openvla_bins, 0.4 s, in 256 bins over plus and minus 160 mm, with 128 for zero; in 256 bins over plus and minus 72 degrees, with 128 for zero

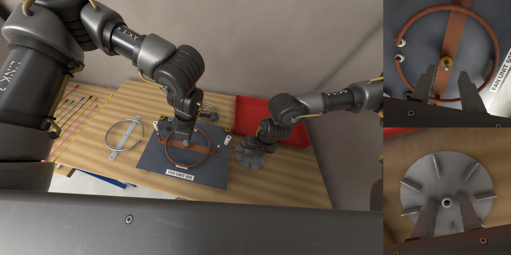R 280 124 606, 0 57 82, 97 19 -13, 32. L -15 42 502, 0 57 82, -23 80 -56, 36. Base. Head 3 55. Camera 583, 0 -57 -82

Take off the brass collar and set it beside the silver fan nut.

123 106 101 128 149 159 112 128 147 156 128 128 128 84 128 128 128 128 128
